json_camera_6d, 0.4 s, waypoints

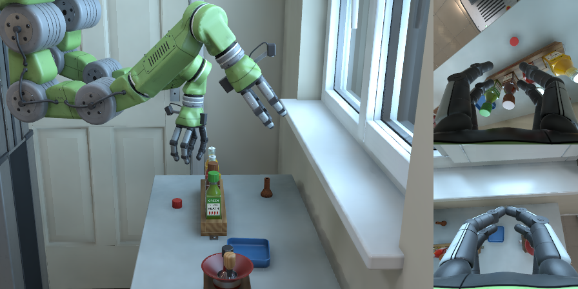R 128 -65 1191, 61 75 25, 0 32 -95, 0, tips 18 -6 146, 18 7 145, -18 24 146, -18 -24 146. L -84 34 1577, -10 97 24, 52 -16 84, 44, tips 19 30 147, 18 -30 147, -18 -30 147, -18 30 146. Base. Camera 719, 1 -95 -32
{"right": {"position": [0.128, -0.065, 1.191], "rotation": [0.795, -0.575, -0.196, -0.002, 0.320, -0.947], "gripper": 0.000, "thumb": [0.018, -0.006, 0.146], "index": [0.018, 0.007, 0.145], "middle": [-0.018, 0.024, 0.146], "ring": [-0.018, -0.024, 0.146]}, "left": {"position": [-0.084, 0.034, 1.577], "rotation": [-0.850, -0.206, 0.485, 0.518, -0.160, 0.840], "gripper": 0.044, "thumb": [0.019, 0.030, 0.147], "index": [0.018, -0.030, 0.147], "middle": [-0.018, -0.030, 0.147], "ring": [-0.018, 0.030, 0.146]}, "base": [0.000, 0.000, 0.000]}

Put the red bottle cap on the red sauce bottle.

{"right": {"position": [0.127, -0.064, 1.191], "rotation": [0.795, -0.574, -0.196, -0.003, 0.319, -0.948], "gripper": 0.000, "thumb": [0.018, -0.004, 0.145], "index": [0.018, 0.005, 0.144], "middle": [-0.018, 0.023, 0.146], "ring": [-0.018, -0.024, 0.146]}, "left": {"position": [-0.127, 0.075, 1.612], "rotation": [-0.964, 0.053, -0.262, -0.266, -0.297, 0.917], "gripper": 0.044, "thumb": [0.019, 0.030, 0.147], "index": [0.018, -0.029, 0.146], "middle": [-0.018, -0.030, 0.147], "ring": [-0.018, 0.030, 0.146]}, "base": [0.000, 0.000, 0.000]}
